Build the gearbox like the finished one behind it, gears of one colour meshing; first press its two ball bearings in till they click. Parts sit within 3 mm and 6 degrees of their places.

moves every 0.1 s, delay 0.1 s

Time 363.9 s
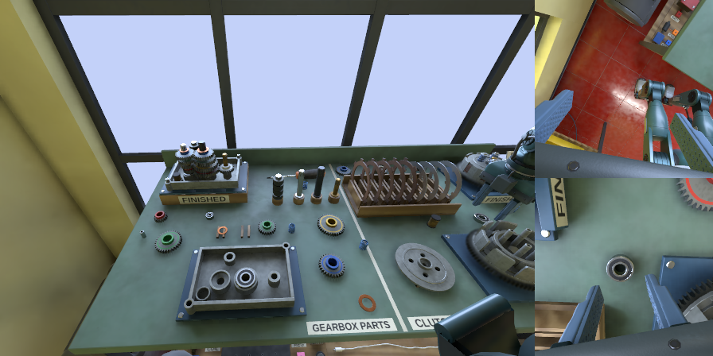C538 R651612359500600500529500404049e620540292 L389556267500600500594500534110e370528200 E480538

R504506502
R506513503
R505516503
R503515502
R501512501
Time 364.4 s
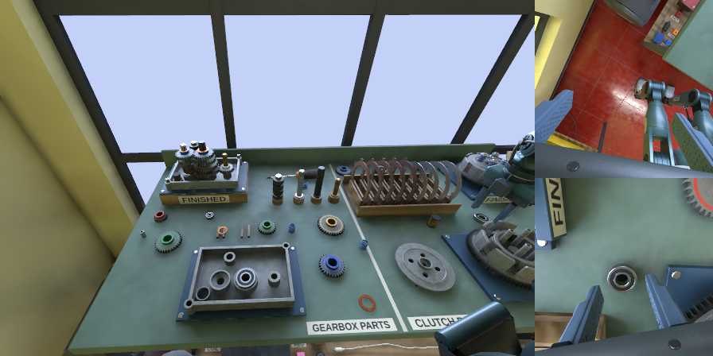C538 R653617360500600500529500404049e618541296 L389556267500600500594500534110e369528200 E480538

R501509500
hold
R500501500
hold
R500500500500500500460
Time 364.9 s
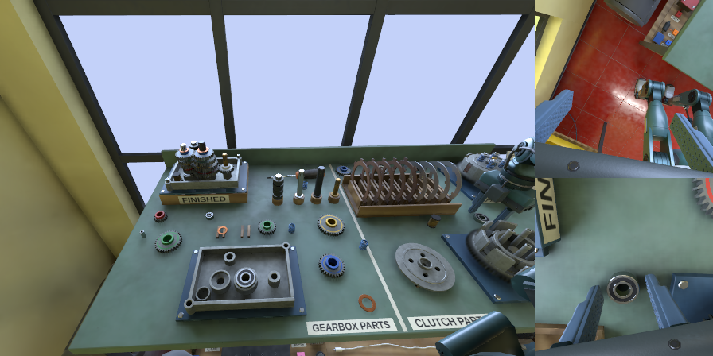C538 R653621360500600500529500404049e616543298 L389556267500600500594500534110e369528200 E480538

R500500500500500500460
R500500500500500500460
R500500500500500500463
hold
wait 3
R500487500
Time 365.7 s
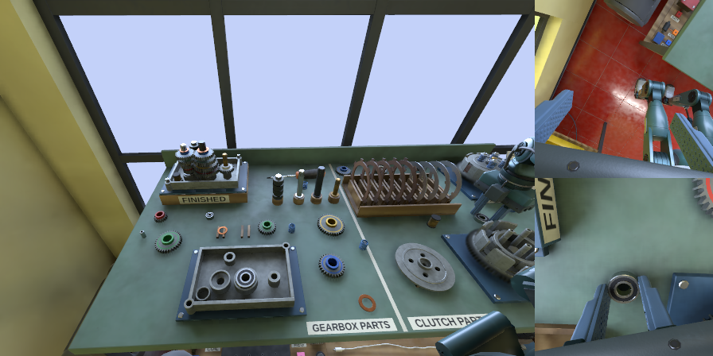C538 R653621360500600500529500404033e616543298 L389556267500600500594500534110e370528200 E480538

R499473499
R492460497
R483454495
R472456493
R462464490
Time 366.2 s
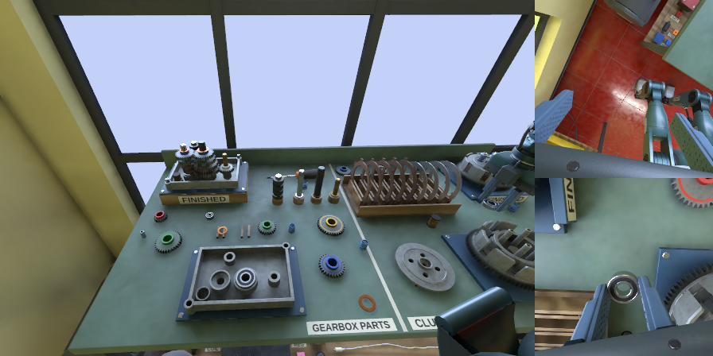C538 R649603359500600500529500404033e621540290 L389556267500600500594500534110e369528200 E480538

R454479487
R449492485
R447500485
R446504485
R445506485
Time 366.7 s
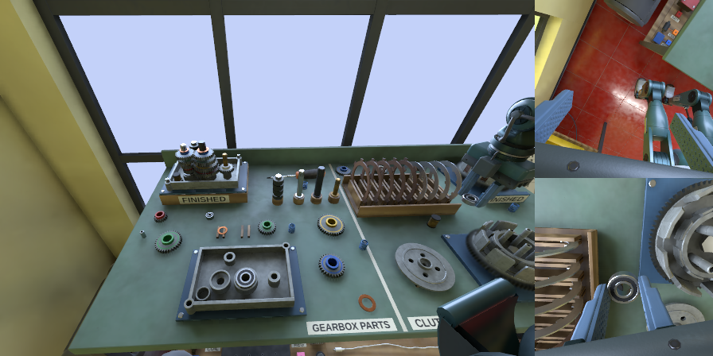C538 R624595352501600501529501404033e627543277 L389556267500600500594500534110e369528200 E480538

R444506485
R445506485e499502501
R445506485e498501506
R445505485e497498510
R445505485
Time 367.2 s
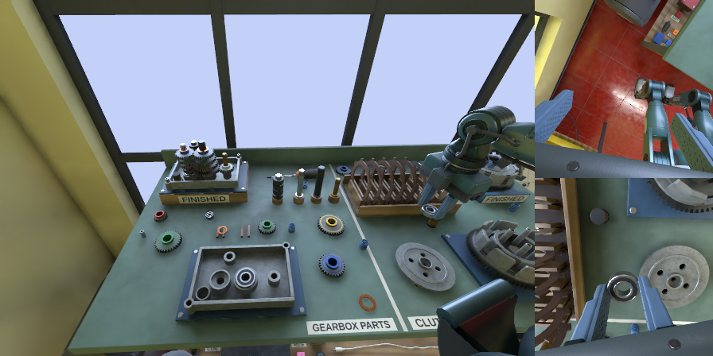C538 R595598345500600501529501404033e627544276 L389556267500600500594500534110e369528200 E480538

R446505485499500500500
R446505485
R446505485
R447505485
R446504485e482488532
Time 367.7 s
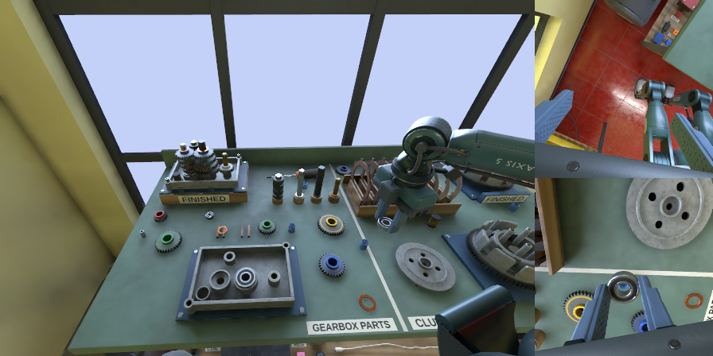C538 R566600337501600500529500404033e623540286 L389556267500600500594500534110e370528200 E480538

R446504486e478485536
R447504486e471485539
R447504486
R447504486
R446504486
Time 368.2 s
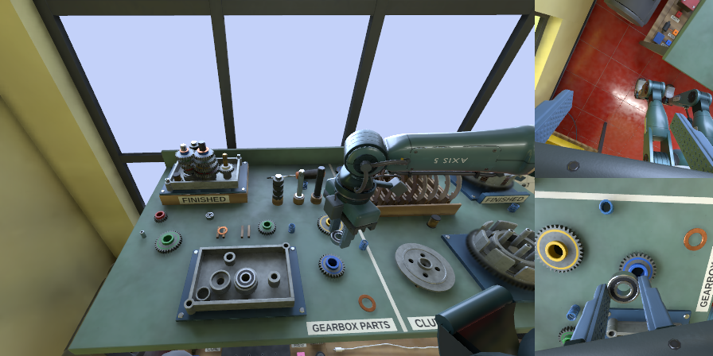C538 R537603330500600500529500404033e610533306 L389556267500600500594500534110e369528200 E480538

R447504486e452490535
R447504486
R447504486
R447504486
R447504486
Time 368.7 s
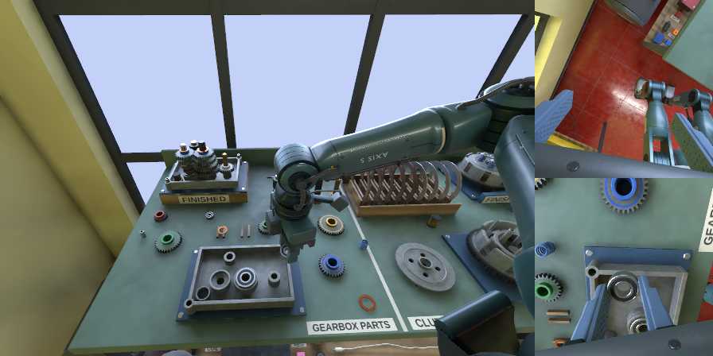C538 R509605322500600500529500404033e584529324 L389556267500600500594500534110e369528200 E480538

R447504486
R447504486e442500509
R449504487
R459503490
R471502492
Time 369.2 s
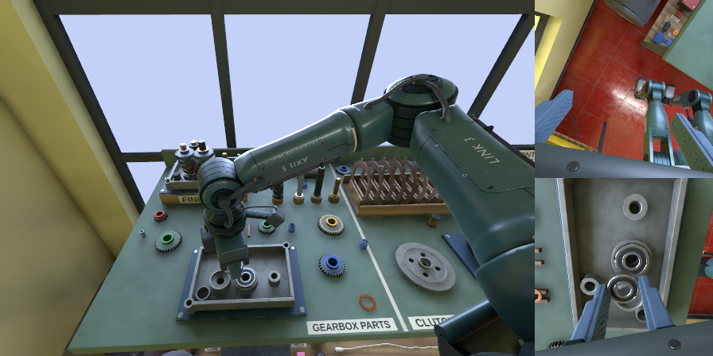C538 R481607315500600500529500404033e554530331 L389556267500600500594500534110e370528200 E480538

R485500496
R495500499
hold
hold
hold
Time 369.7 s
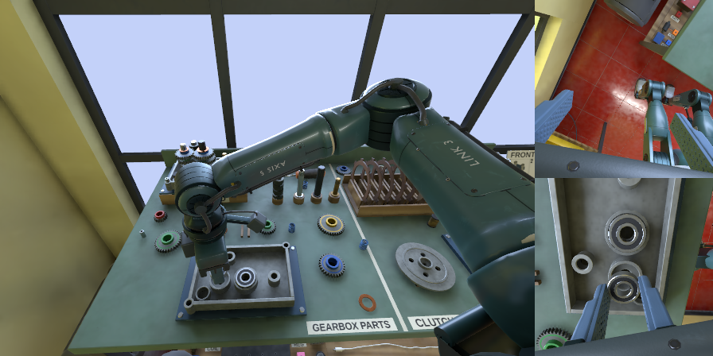C538 R476608314500600500529500404033e546531331 L389556267500600500594500534110e369528200 E480538

R500503499
R499506499
R499508499
R500508499
R500507500
R500507500
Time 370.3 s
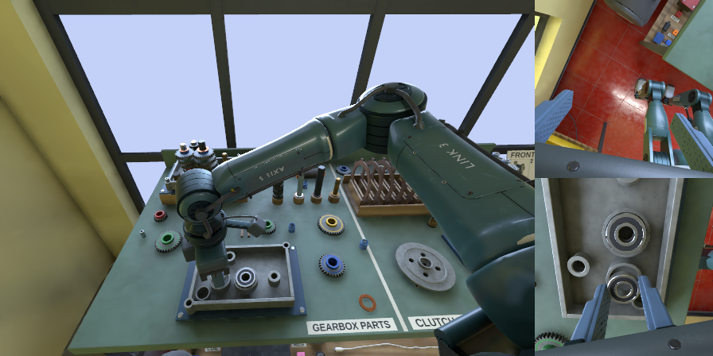C538 R475611313500600500529500404033e546533331 L389556267500600500594500534110e370528200 E480538

R500507500
R500507500
hold
hold
hold
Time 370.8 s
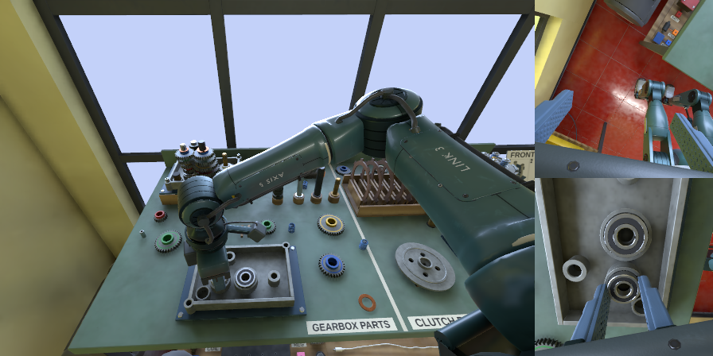C538 R475613313500600500529500404033e545534331 L389556267500600500594500534110e369528200 E480538

hold
hold
hold
R499500501500500500510
R499500501500500500507
R500500500
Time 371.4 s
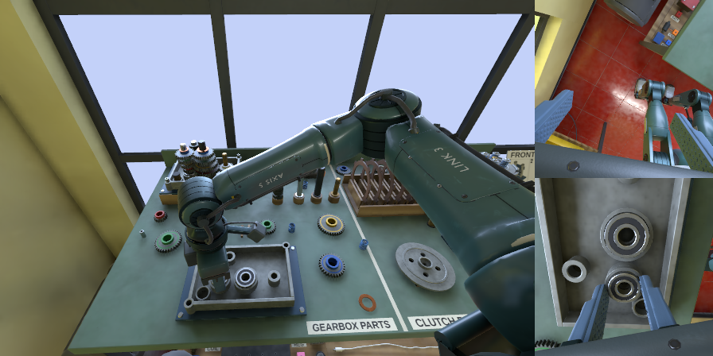C538 R475614313500600500529500404040e545535331 L389556267500600500594500534110e369528200 E480538

hold
hold
R500496500
R500492500500500500473
R500493500
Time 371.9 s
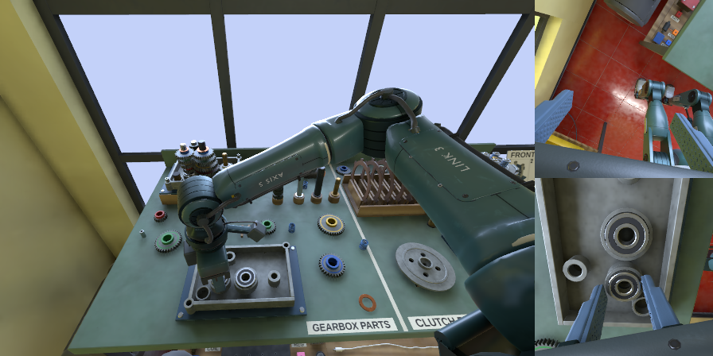C538 R475613313500600500529500404036e545534331 L389556267500600500594500534110e370528200 E480538

hold
hold
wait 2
R500501500
R500503500
R500506500
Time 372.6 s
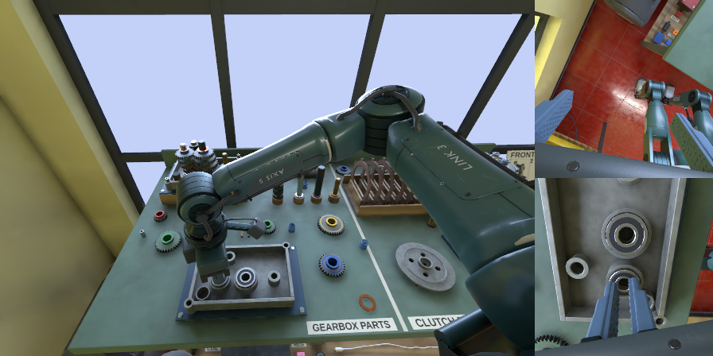C538 R475612313500600500529500404013e545534331 L389556267500600500594500534110e370528200 E480538

R500508500
R500509500
R500511500
R500514500
R500515500
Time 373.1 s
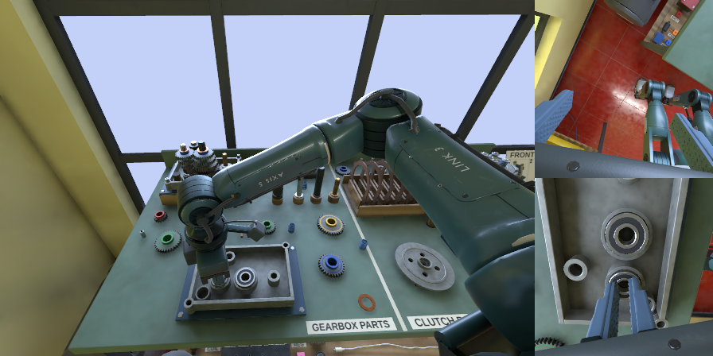C538 R475613314500600500529500404013e545535332 L389556267500600500594500534110e369528201 E480538

hold
hold
R501503500
R504492501500499500523
R514483504501498500500
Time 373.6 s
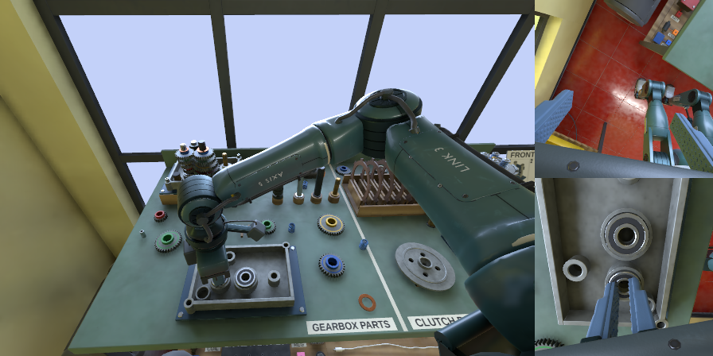C538 R476613313500600499529499404013e545535331 L389556267500600500594500534110e370528200 E480538

R526479508501496500500
R539485512500493500500
R547493515500492500500e552493496
R551497516500492500500e555495492
R552497515500492500500e555495487
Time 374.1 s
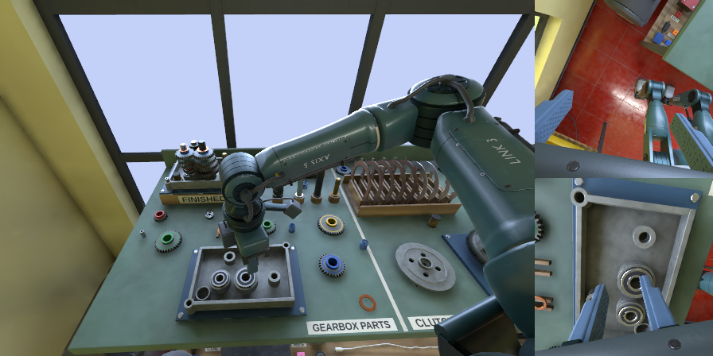C538 R494606319500600500539500408036e563530330 L389556267500600500594500534110e370528200 E480538

R551497515500491500500
R551497515500491499500
R552497516500492499500
R552498516500492499500
R551497516500492499500
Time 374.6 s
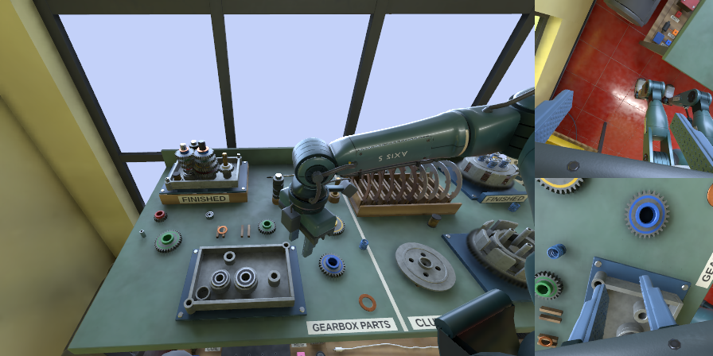C538 R521604327500600500552500415036e592530321 L389556267500600500594500534110e370528200 E480538

R551497516500491500500
R551497516500491500500e537505465
R551497516500492499500
R551497517500492499500
R552498516500491499500
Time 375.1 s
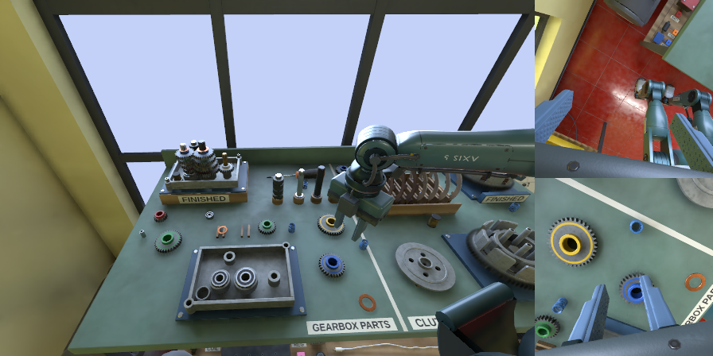C538 R549602335500600500565500424036e613534302 L389556267500600500594500534110e370528200 E480538

R552497516500491500500
R551497516500491500500
R551497517500492499500
R551497516500492499500
R551497516500491500500
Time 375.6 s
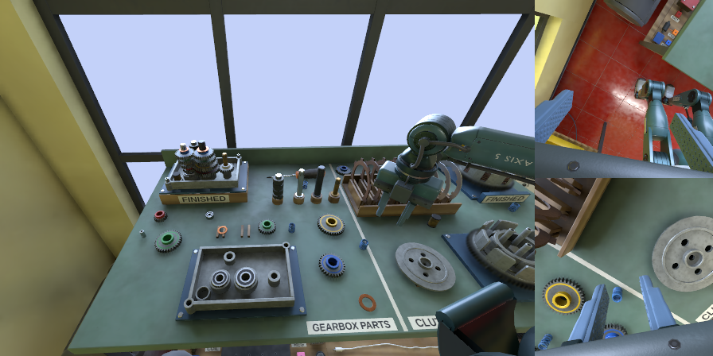C538 R576601344500600500576500435036e623540286 L389556267500600500594500534110e370528200 E480538

R551497516501491500500
R551497516501491499500
R551498516500491499500
R550501516500491499500
R546505515500492500500
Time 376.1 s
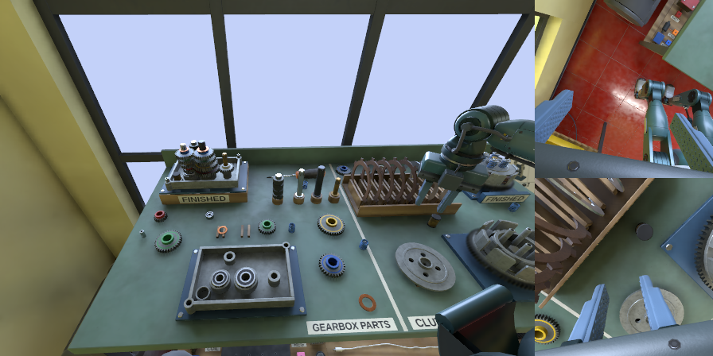C538 R604599352500600500585500448036e626542280 L389556267500600500594500534110e370528200 E480538

R530513510500495500500
R513518505
R503514502
R500506501501500499500
hold
